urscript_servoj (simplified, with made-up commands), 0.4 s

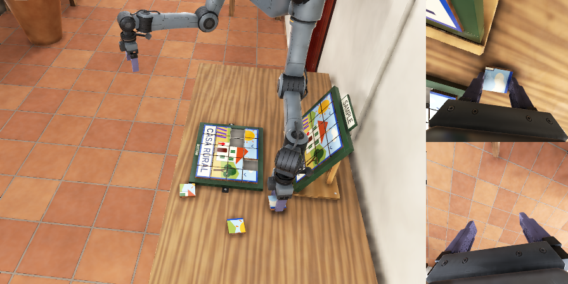R joints 19 1 6 81 -4 -101 -2, 539 -293 942, 0 0 -100, 0 100 0, 94. L joints 5 7 60 83 -19 -92 -61, 282 610 864, 0 0 -100, 34 94 0, 54. Torso joints 583. Base. Camera 817 1173 1873, -31 -64 -71, -91 41 3
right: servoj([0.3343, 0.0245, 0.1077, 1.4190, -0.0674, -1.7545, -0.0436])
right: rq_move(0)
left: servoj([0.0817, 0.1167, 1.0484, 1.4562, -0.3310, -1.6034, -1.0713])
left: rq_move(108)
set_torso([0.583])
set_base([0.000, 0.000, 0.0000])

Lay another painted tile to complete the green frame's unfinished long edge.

left: servoj([0.0562, 0.0318, 1.0060, 1.6337, -0.2242, -1.6942, -0.8912])
left: rq_move(134)
set_base([0.000, 0.000, -0.0004])
